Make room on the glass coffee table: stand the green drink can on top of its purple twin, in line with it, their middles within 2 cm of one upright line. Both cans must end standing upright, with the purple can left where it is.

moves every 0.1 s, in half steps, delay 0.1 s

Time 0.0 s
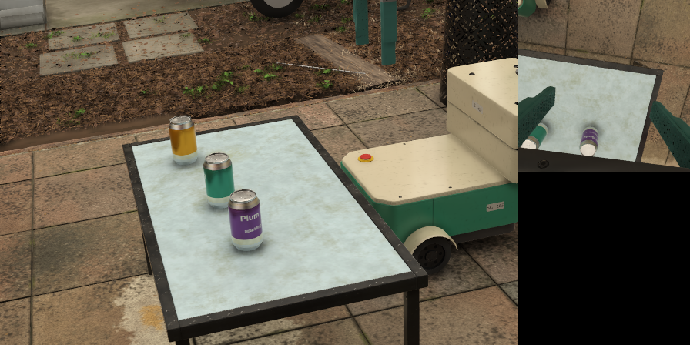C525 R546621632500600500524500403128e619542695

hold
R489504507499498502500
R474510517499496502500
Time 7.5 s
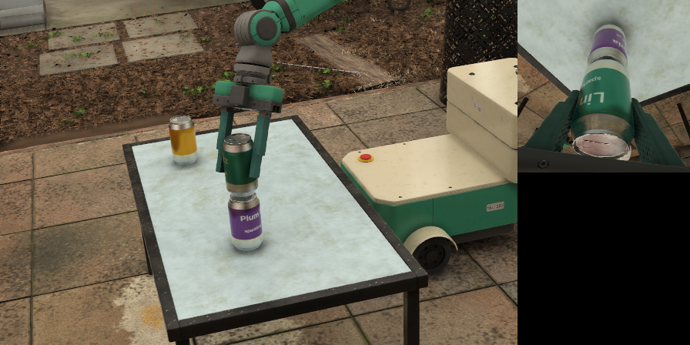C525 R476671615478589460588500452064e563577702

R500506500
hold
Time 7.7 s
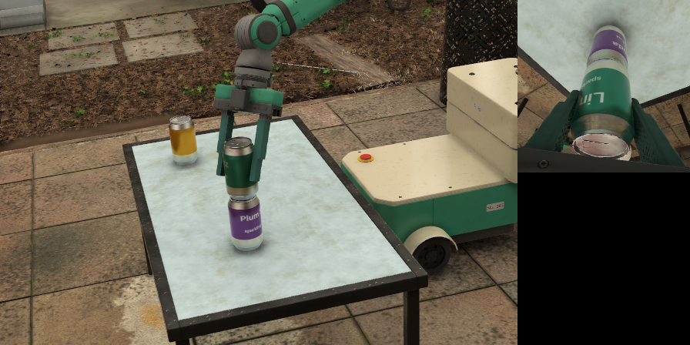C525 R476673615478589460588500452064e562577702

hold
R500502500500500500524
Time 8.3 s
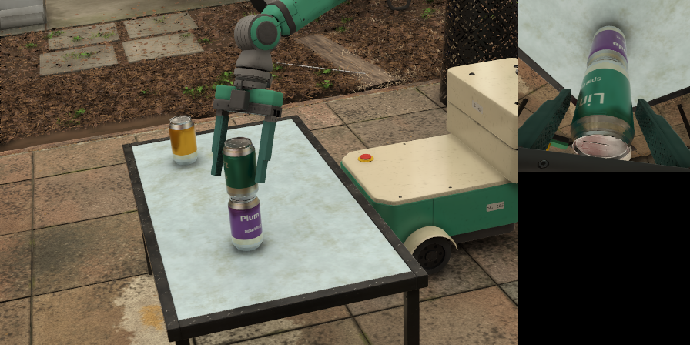C525 R476673615479589460588500452088e561577702

R506474513
R511454521500500500518
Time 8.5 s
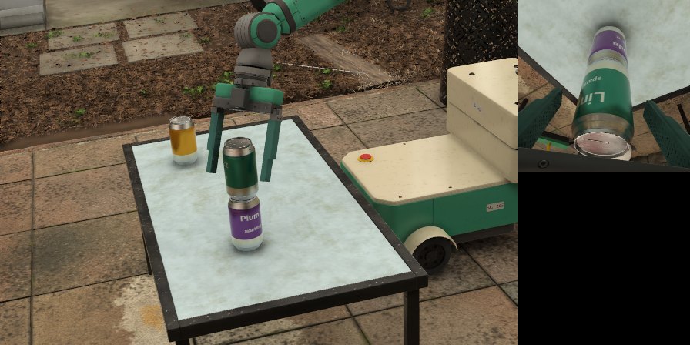C525 R476671616479589460588500452110e562577702

R515434525
R517418529e553506509
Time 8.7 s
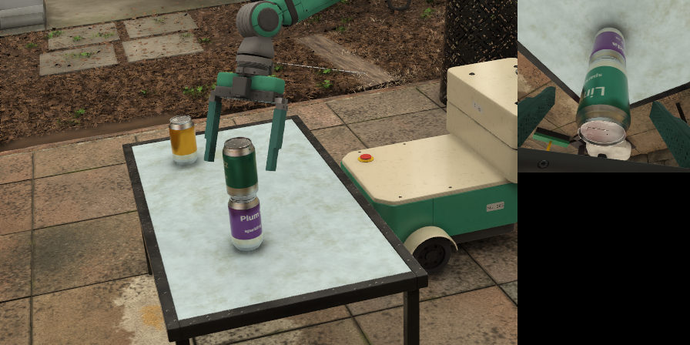C525 R477666619478589460588500452128e567578702

R517408534
R517408534
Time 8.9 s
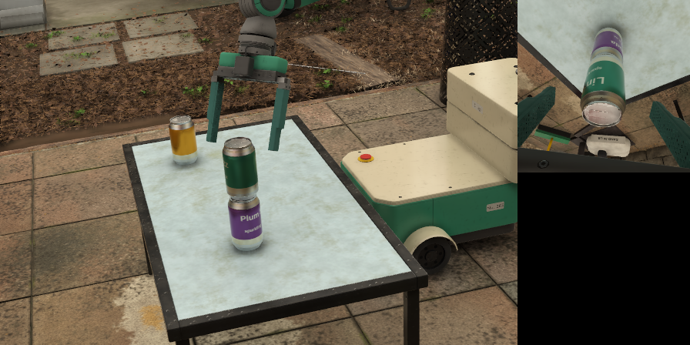C525 R479656622478589460588500452128e573579704

R516414531
R513428524
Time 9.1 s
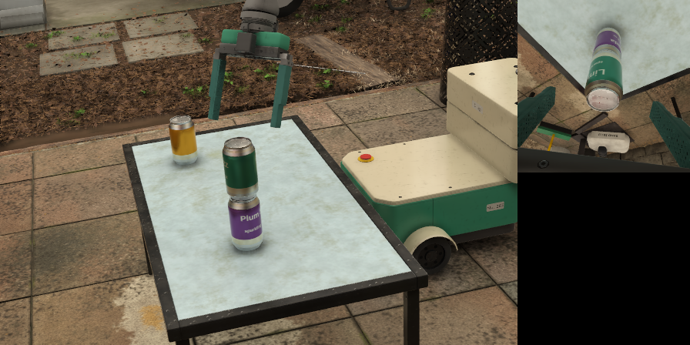C525 R481646626478589460588500452128e579578704

R509444517
R505466510
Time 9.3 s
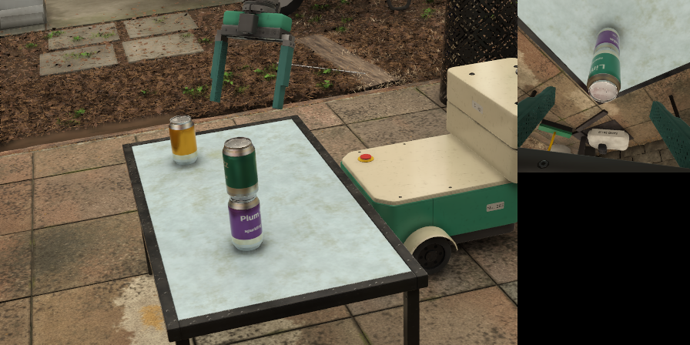C525 R483638628478589460588500452128e582578704

R502486504
hold
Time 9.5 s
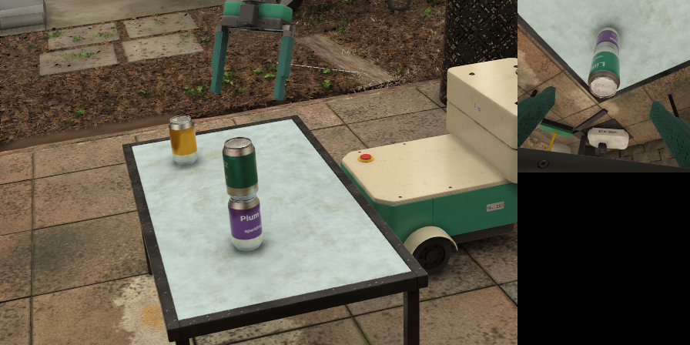C525 R483635629478589460588500452128e584577704

hold
hold
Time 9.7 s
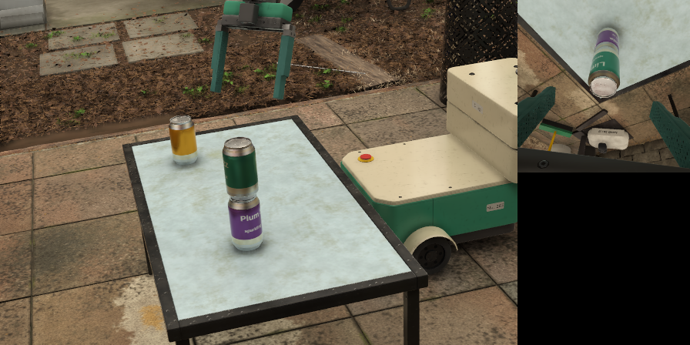C525 R483635629478589460588500452128e584577703

hold
hold
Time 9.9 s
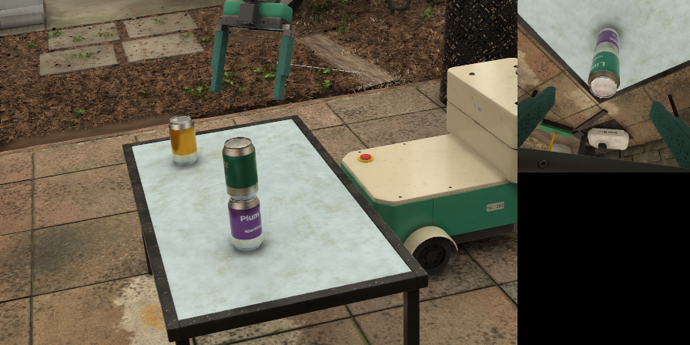C525 R483635629478589460588500452128e584577703

hold
hold
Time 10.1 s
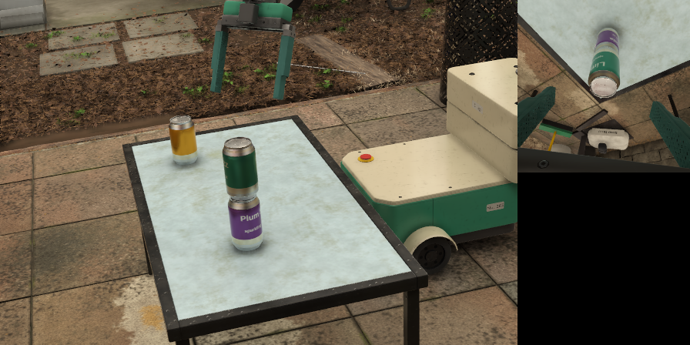C525 R483635629478589460588500452128e584577703

hold
hold
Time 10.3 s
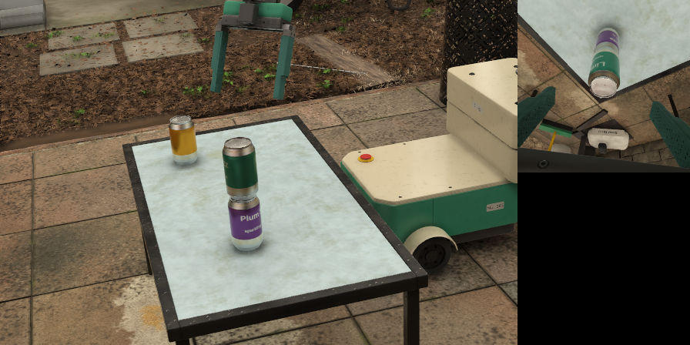C525 R483635629478589460588500452128e584577703

done
